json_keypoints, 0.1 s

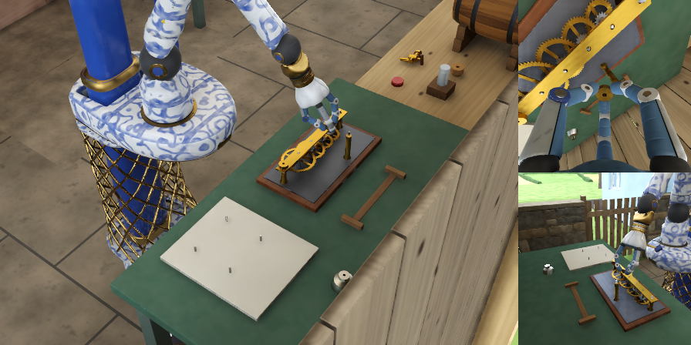R 485 175 951, 43 17 -89, 82 35 46, 20, tips 0 -18 146, 16 9 146, -16 9 146. Base. Camera 1177 -970 2094, -45 55 -70, 79 61 -4
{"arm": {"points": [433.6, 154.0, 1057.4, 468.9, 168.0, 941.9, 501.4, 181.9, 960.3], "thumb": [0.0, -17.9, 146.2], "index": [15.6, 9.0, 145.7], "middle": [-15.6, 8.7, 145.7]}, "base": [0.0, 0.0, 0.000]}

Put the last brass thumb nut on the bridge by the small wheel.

{"arm": {"points": [438.1, 201.0, 1067.8, 461.3, 213.6, 950.1, 482.0, 225.4, 958.1], "thumb": [0.0, -6.0, 141.0], "index": [0.8, 0.3, 137.8], "middle": [-2.2, 0.7, 138.5]}}
